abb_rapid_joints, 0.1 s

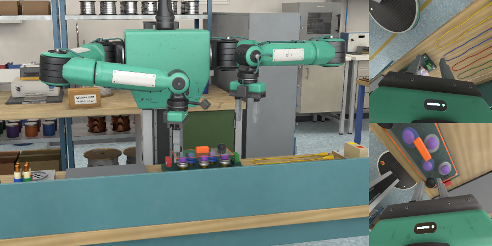R joints 91 22 -97 108 -91 83 -165, 499 -13 77, -1 0 -100, 95 -32 -1, 33. L joints 96 56 -91 128 95 -91 -151, 449 224 149, 1 0 -100, 68 74 0, 50. Torso joints 646. Base. Camera 1965 -222 500, -96 15 -23, 15 99 0
T_ROB_R: MoveAbsJ [91.0,21.8,-97.0,107.5,-91.0,83.3,-165.4], vmax, fine, tool0;
T_ROB_R: g_MoveTo 33.5;
T_ROB_L: MoveAbsJ [96.4,55.8,-91.5,127.8,94.8,-90.6,-150.6], vmax, fine, tool0;
T_ROB_L: g_MoveTo 50.2;
Set_torso [645.6];
Set_base [0.0,0.0,0.0];

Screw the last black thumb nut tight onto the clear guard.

T_ROB_R: MoveAbsJ [91.1,21.7,-97.2,107.8,-91.5,83.2,-165.1], vmax, fine, tool0;
T_ROB_R: g_MoveTo 0.5;
